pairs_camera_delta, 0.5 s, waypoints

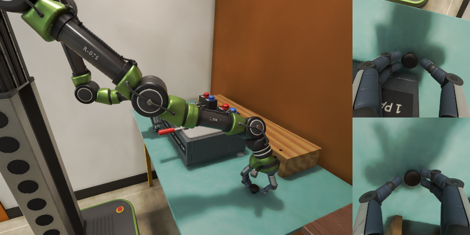R 293 254 686, -3 88 47, -77 -32 55, 35, tips 0 -27 145, 12 26 147, -12 26 147. L -125 57 1130, 6 93 36, -44 -30 85, 36, tips 0 27 145, 12 -27 146, -12 -26 146. Base. Camera 1321, -3 -90 -43

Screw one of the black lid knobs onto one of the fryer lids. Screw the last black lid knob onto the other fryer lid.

R: position x=+0 y=+3 z=+2 rotation rx=+0.0 ry=+0.0 rz=-0.1 grip=-23 thumb thumb_x=+0 thumb_y=+10 thumb_z=-2 index index_x=+0 index_y=-9 index_z=-2 middle middle_x=+0 middle_y=-9 middle_z=-2 | L: position x=+0 y=+3 z=+1 rotation rx=+0.0 ry=+0.0 rz=-0.1 grip=-24 thumb thumb_x=+0 thumb_y=-6 thumb_z=+0 index index_x=+0 index_y=+4 index_z=+0 middle middle_x=+0 middle_y=+5 middle_z=+0 | base forward=+0 left=+0 turn_left=+0.0
